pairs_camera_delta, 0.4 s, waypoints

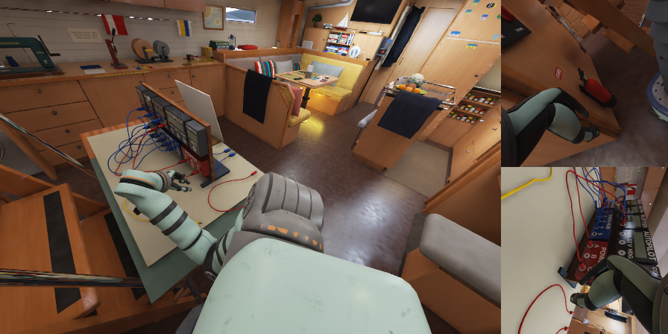R -225 67 599, 54 42 73, -39 -64 66, 10, tips 13 23 105, 13 55 106, 5 36 63. L -265 893 289, -8 74 67, 88 36 -29, 13, tips 13 -21 105, 13 -57 105, 5 -37 62. Base. Head -72 40. Camera 1415, 8 -74 -66

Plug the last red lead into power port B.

R: position x=+107 y=+1 z=+53 rotation rx=-0.1 ry=+1.9 rz=+1.0 grip=-1 thumb thumb_x=+0 thumb_y=+0 thumb_z=+0 index index_x=+0 index_y=+0 index_z=-1 middle middle_x=+0 middle_y=+0 middle_z=-1 | L: position x=+0 y=+0 z=+0 rotation rx=-0.1 ry=+0.0 rz=+0.0 thumb thumb_x=+0 thumb_y=+0 thumb_z=+0 index index_x=+0 index_y=+0 index_z=+0 middle middle_x=+0 middle_y=+0 middle_z=+0 | base forward=+0 left=+0 turn_left=+0.0
